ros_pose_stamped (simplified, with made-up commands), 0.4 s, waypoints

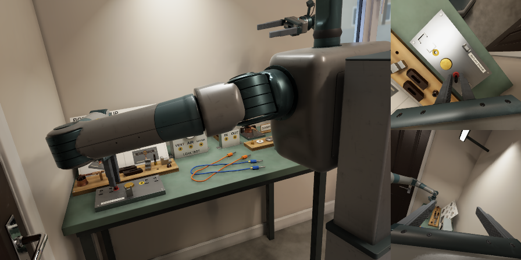R 550 -245 562, 34 94 -7, 91 -30 28, 128. L 575 523 56, 0 0 -100, -74 68 0, 23. Base. Camera -408 618 546, 85 -41 -32, -46 -88 -10
right_pose: {position: {x: 0.5496, y: -0.2451, z: 0.5619}, orientation: {x: -0.533, y: -0.502, z: -0.607, w: 0.310}}
right_gripper: {position: 0.1280}
left_pose: {position: {x: 0.5747, y: 0.5226, z: 0.0559}, orientation: {x: 0.403, y: -0.915, z: 0.000, w: 0.000}}
left_gripper: {position: 0.0229}
base: {forward: 0.0000, left: 0.0000, turn_left: 0.000}

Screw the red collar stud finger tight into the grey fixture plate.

right_pose: {position: {x: 0.5495, y: -0.2452, z: 0.5620}, orientation: {x: -0.532, y: -0.502, z: -0.607, w: 0.310}}
left_pose: {position: {x: 0.5746, y: 0.5226, z: 0.0560}, orientation: {x: 0.808, y: -0.590, z: -0.001, w: 0.002}}
base: {forward: 0.0001, left: 0.0000, turn_left: 0.000}
